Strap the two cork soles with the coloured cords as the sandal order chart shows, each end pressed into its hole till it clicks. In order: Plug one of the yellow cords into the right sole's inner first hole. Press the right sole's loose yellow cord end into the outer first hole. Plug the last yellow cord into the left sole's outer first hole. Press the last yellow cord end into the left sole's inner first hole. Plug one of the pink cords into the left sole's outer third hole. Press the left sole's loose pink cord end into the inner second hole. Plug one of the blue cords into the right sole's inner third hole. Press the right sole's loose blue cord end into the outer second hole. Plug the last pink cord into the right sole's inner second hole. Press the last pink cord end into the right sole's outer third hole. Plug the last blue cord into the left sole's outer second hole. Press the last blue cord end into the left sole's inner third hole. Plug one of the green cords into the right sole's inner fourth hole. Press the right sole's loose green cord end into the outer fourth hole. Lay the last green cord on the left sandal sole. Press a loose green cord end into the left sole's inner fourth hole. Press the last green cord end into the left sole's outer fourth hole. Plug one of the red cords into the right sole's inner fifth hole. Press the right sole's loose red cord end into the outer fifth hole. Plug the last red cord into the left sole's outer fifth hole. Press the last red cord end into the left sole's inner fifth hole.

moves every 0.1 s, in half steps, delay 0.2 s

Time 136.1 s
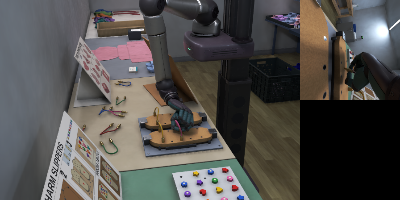C525 R521663520476568431581475447002t518533607i519557609m506544575r490540566l479539559e499545563

Rt502516491i503486490m500500497r500500497l501501497
Rt502516492i503485491m500500497r500500497l501501498
Ri503485491m500500497r500500497l500500498
Rm500500497r500500497l500500498
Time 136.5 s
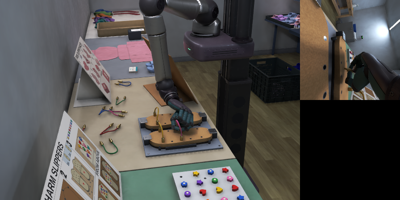C525 R521663520476568431581475447000t518535605i519555607m507544571r490540563l479540556e499545563

Rm500500497r500500497l500500498
hold
Rm500500497r500501497l500501498
R502496502
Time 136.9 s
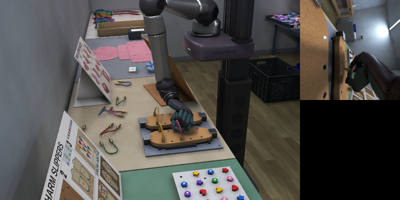C525 R521663520476568431581475447000t517535605i519555607m507544567r490540560l479540554e499545563

R502490502m500500497l500501498
R491480504505498505500
R470472507513492515500m500501498r499501499l500501499
R451476509521486525500
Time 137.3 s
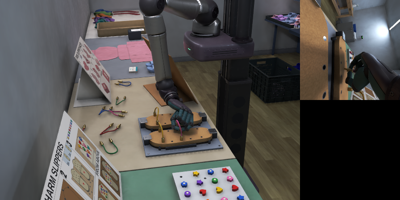C525 R521662520476568431581475447000t517535605i519555607m507544565r490541557l478541552e499545563

R438490510528482531500
R444500510524484528500r500502499
R464502506516490518500
hold
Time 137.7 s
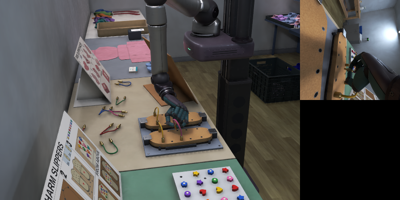C525 R515659521472572436586490451000t517535605i519555607m507545563r490542556l478542551e503535563

hold
hold
Rt503516491i503484490
hold
